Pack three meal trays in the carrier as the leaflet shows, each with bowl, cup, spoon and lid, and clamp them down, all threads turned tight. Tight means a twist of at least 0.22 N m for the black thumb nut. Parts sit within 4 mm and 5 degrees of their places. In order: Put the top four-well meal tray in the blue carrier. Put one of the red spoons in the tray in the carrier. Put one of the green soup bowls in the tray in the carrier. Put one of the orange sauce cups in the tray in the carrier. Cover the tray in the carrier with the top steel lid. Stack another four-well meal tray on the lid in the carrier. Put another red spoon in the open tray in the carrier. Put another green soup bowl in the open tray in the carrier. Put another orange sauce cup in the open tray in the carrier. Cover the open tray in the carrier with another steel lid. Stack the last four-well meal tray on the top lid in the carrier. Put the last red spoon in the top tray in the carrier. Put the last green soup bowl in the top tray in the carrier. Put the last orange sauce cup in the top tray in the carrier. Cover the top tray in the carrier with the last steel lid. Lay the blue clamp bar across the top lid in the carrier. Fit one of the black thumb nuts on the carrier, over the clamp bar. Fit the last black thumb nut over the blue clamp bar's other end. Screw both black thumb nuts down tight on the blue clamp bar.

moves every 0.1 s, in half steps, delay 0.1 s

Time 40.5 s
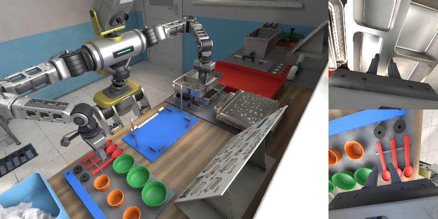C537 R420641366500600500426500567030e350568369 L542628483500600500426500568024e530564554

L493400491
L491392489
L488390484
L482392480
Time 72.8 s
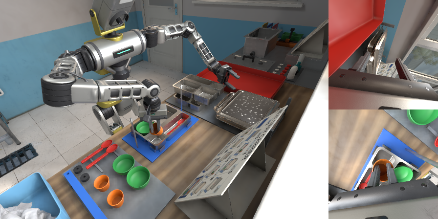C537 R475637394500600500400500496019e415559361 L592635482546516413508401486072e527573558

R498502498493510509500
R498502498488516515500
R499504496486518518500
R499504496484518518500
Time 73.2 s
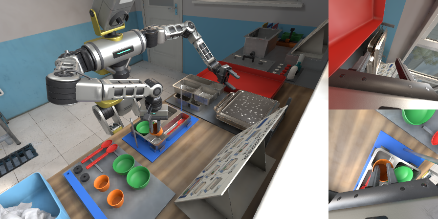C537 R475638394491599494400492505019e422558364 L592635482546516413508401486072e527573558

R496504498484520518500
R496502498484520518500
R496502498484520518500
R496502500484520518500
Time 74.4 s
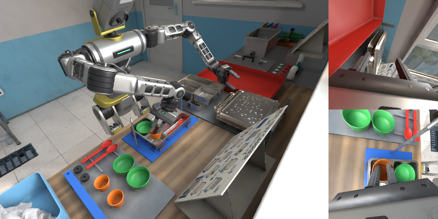C537 R473639392452584476418466546019e442561376 L592635482546516413508401486072e527573558

hold
R502510500
R500520500
R500528502
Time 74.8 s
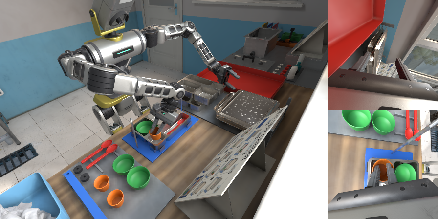C537 R473640393452584476418466546019e442561376 L592635482546516413508401486072e527573558

R500532500
R500534500e509514507
R500532500
R502526500
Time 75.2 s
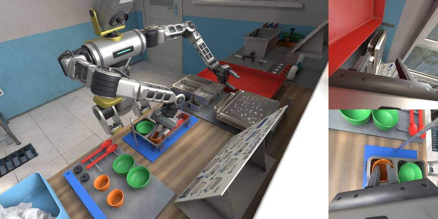C537 R473648393452584476418466546019e444566378 L592635482546516413508401486072e527572558

R500520500
R500514500
R500510500
hold
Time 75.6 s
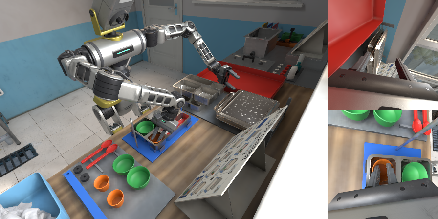C537 R473651393452584476418466546019e444568378 L592635482546516413508401486072e527573558

hold
R500504500500500500492 L500500500
hold
hold
hold
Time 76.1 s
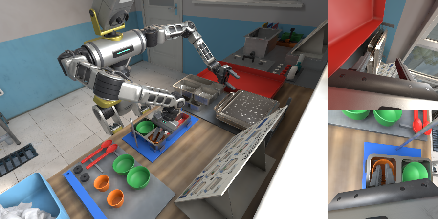C537 R473652393452584476418466546011e444568378 L592635482546516413508401486072e527572558

hold
hold
hold
Le496506501
hold
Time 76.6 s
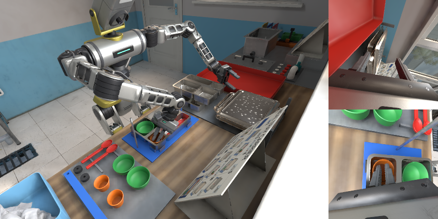C537 R473652393452584476418466546011e444568378 L592635482546516413508401486072e527572558

L500502500500500500500
hold
Le496504501
hold
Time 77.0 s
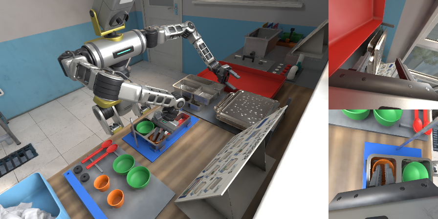C537 R473652393452584476418466546011e444568378 L592635482546516413508401486072e526573558

Le496502501
L500498500
Le498502500
Le498502500
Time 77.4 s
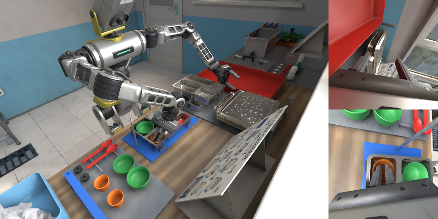C537 R473652393452584476418466546011e444568378 L592635482546516413508401486072e526574559

Le496502500
Le496504501
Le496504501
Le496504501
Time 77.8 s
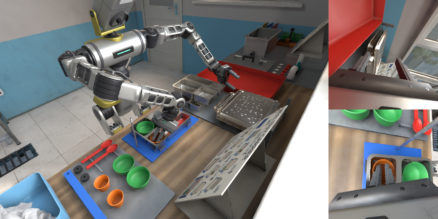C537 R473652393452584476418466546011e444568378 L592635482546516413508401486072e525575559

hold
Le498502500
Le496502500
Le496504501
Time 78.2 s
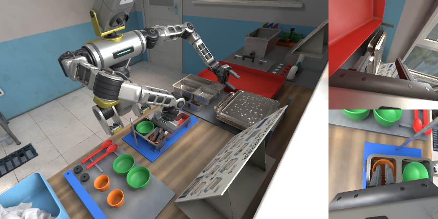C537 R473652393452584476418466546011e444568378 L592634482546516413508401486072e525575560

hold
hold
hold
hold
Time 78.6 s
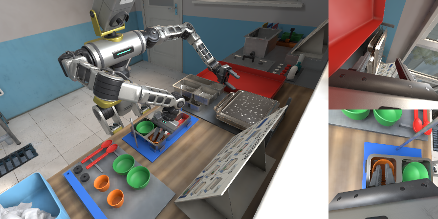C537 R473652393452584476418466546011e444568378 L592635482546516413508401486072e525575560

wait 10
Le496504501
hold
hold
L500498500e496502500
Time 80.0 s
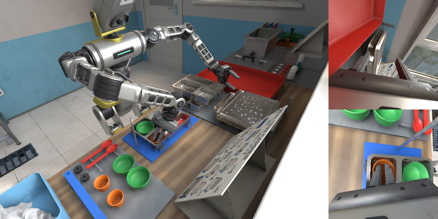C537 R473652393452584476418466546011e444569378 L592635482546516413508401486072e524576560

Le494508501
Le493512505
Le489516509
hold
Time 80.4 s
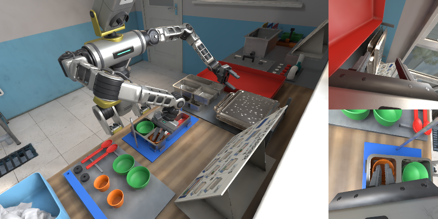C537 R473652393452584476418466546011e444568378 L592635482546516413508401486072e524577561

Le491514507
Le489518509
Le487522508
Le487520508
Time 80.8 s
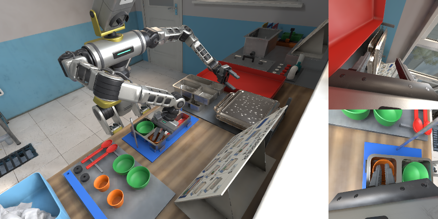C537 R473652393452584476418466546011e444568378 L592635482546516413508401486072e521581563

Le485526508
Le479534509
Le481530508
Le481532506
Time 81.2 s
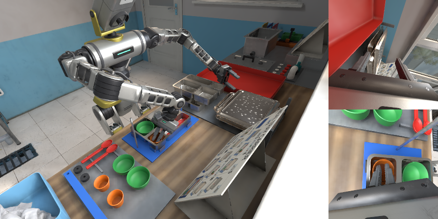C537 R473652393452584476418466546011e444568378 L592634482546516413508401486072e518586565

L500500500e481534504
Le482532502
hold
hold
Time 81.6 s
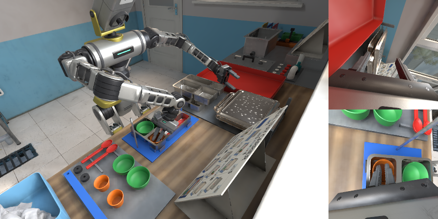C537 R473652393452584476418466546011e444568378 L592635482546516413508401486072e513593566

hold
R500490500 L503500492
R500476500 L508500487
R500458498 L513502479
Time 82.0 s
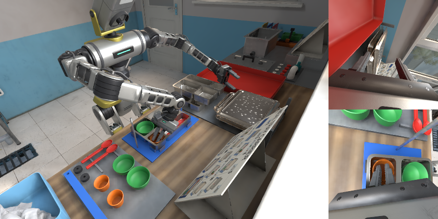C537 R473650393452584476418466546011e444567378 L592634481546516413508401486072e514594565

R497450494500502498500 L513504473
R489458478503504494500 L513502473
R477472457507506489500 L513504475
R464486435510508483500 L510504481
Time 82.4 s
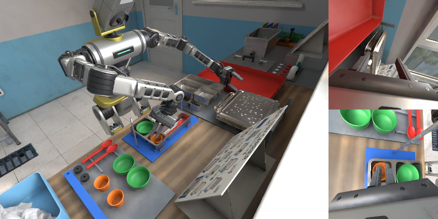C537 R471641389454586478418468547011e436560372 L595635476546516412508401486072e517596561

R453496422511510477519 L506502487
R444500420511514475500 L503500492498500500500
R435496425511516473500 L502500496496500498460
R427494436510516471500 L500500500498500498460
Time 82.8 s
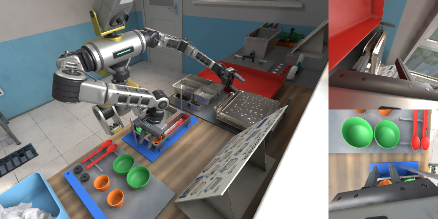C537 R462640375466593487417477551030e418558362 L597635473546515412508401487072e518598559

R420492446508516471500 L500498500498500500460
R413490455507518473500e343500498 L500498500500500500468
R414490463507518475500
R427498475505514478500
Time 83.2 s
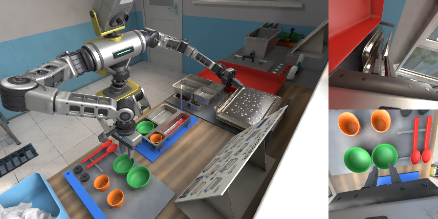C537 R443638362489599498422493562030e377559359 L597636473546514412507401488004e517599559

R442510481502510484500
R465520488501506490500
R484522496500504496500
R496516500
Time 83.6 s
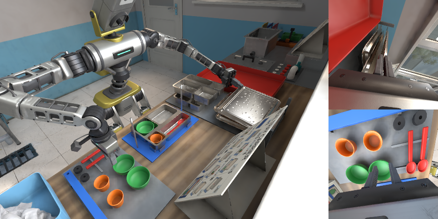C537 R432640358500600500425500567030e363563362 L597635473546513412507401488004e517599559

hold
hold
hold
L500490500
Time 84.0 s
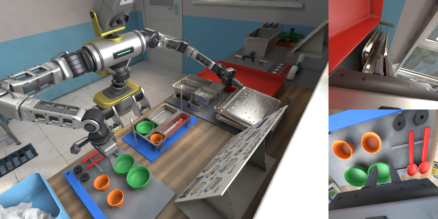C537 R432642358500600500426500567030e364563362 L597636473546513412507401488004e517599559

L500478502
L499462508500500500500
L496450516
L489454527496500500500
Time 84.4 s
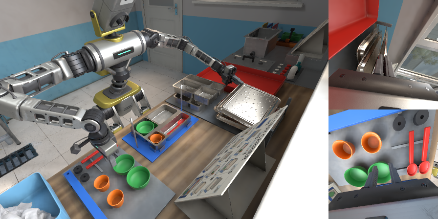C537 R432642358500600500426500567030e364563362 L597630474546515413507401487004e518595561

L480464534494500497500
L469462520492500497500
L460452497492500497500
L449442473492500497500
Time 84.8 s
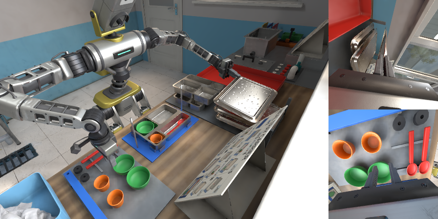C537 R432642358500600500426500567030e364563362 L591621479546512412506401489004e514588568

L441436460492500497500
L438436452492502497500
L438440448492502497500
L444448451492502499500
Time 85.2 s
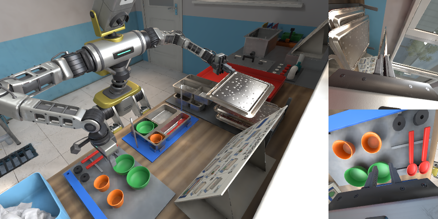C537 R432642358500600500426500567030e364563362 L578609470547509412504400492004e508589572

L453456458
L467470472496502500500
L482480484
L491490493
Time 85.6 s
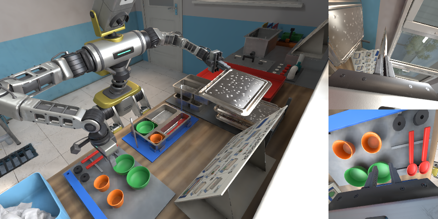C537 R432642358500600500426500567030e364563362 L569600462546507412503400494004e507590572

L496494498496500500500
hold
L500500502496500500500
hold
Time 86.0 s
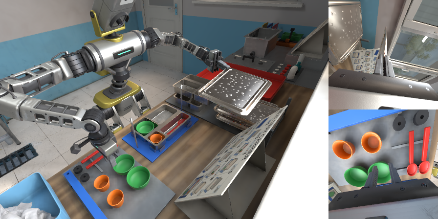C537 R432642358500600500426500567030e364563362 L569600461546506412503400495004e507591572

L502498500496500500500
hold
hold
B499500500
B493500500
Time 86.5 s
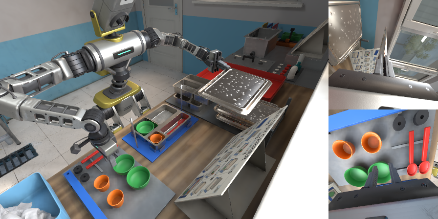C537 R432642358500600500426500567030e364563362 L569600461546505412503400495004e507592571

L498498502 B482500500
B469500500
B458500500
B449500500
